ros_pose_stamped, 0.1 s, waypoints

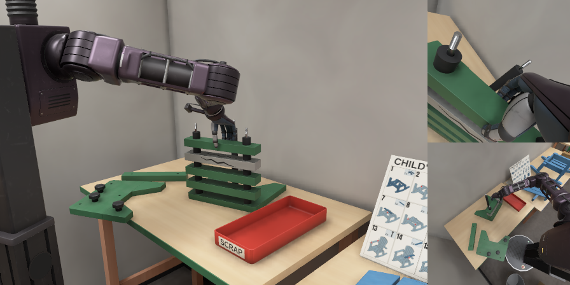R 523 -287 965, 0 0 -100, 100 -10 0, 43, tips 13 11 104, 17 67 105, 3 67 105, -11 67 102, -23 65 91. Base. Camera -581 -791 1290, 87 42 -26, 42 -90 -4
pose: {position: {x: 0.5235, y: -0.2871, z: 0.9654}, orientation: {x: -0.741, y: -0.671, z: 0.001, w: 0.001}}
gripper: {position: 0.0434}
thumb: {thumb_x: 0.0130, thumb_y: 0.0110, thumb_z: 0.1043}
index: {index_x: 0.0174, index_y: 0.0667, index_z: 0.1052}
middle: {middle_x: 0.0034, middle_y: 0.0672, middle_z: 0.1049}
ring: {ring_x: -0.0106, ring_y: 0.0670, ring_z: 0.1023}
little: {little_x: -0.0229, little_y: 0.0652, little_z: 0.0915}
base: {forward: 0.0000, left: 0.0000, turn_left: 0.000}

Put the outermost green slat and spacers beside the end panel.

pose: {position: {x: 0.5235, y: -0.2871, z: 1.0054}, orientation: {x: -0.744, y: -0.668, z: 0.001, w: 0.002}}
gripper: {position: 0.0286}
thumb: {thumb_x: 0.0136, thumb_y: 0.0276, thumb_z: 0.1014}
index: {index_x: 0.0173, index_y: 0.0587, index_z: 0.1042}
middle: {middle_x: 0.0034, middle_y: 0.0636, middle_z: 0.1043}
ring: {ring_x: -0.0104, ring_y: 0.0641, ring_z: 0.1021}
little: {little_x: -0.0229, little_y: 0.0648, little_z: 0.0916}
base: {forward: 0.0001, left: -0.0001, turn_left: 0.000}
